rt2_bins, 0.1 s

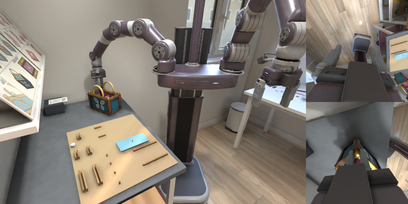R -182 -629 140, 0 0 -100, -45 89 0, 20. L 425 163 325, 0 0 -100, 0 -100 0, 94. Base. Camera 923 -259 578, -89 2 -45, 1 100 1

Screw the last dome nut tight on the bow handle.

0 128 128 128 128 128 83 208 128 128 128 128 128 128 0 128 128 128
